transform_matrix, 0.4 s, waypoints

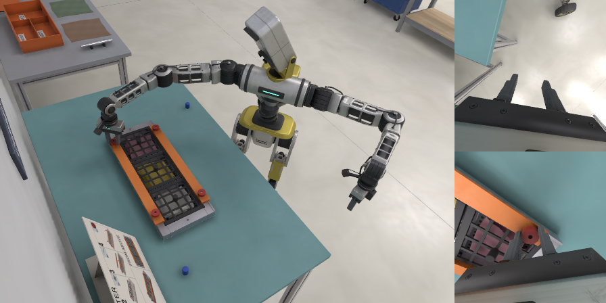R 440 -621 72, 1 0 -100, 19 -98 0, 32. L 410 461 151, 0 0 -100, -91 42 0, 50. Base. Camera 1375 147 1267, -67 -16 -73, -33 94 9
right matrix: 0.982 0.189 0.005 0.440 0.189 -0.982 -0.001 -0.621 0.005 0.002 -1.000 0.072; gripper: 0.032
left matrix: -0.422 -0.907 0.004 0.410 -0.907 0.422 0.001 0.461 -0.003 -0.004 -1.000 0.151; gripper: 0.050
base: 0.000 0.000 0.000

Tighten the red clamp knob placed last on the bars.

right matrix: 0.761 -0.648 -0.002 0.438 -0.648 -0.761 0.002 -0.621 -0.003 0.000 -1.000 0.072; gripper: 0.020
left matrix: -0.422 -0.907 0.005 0.410 -0.907 0.422 0.001 0.461 -0.003 -0.004 -1.000 0.151
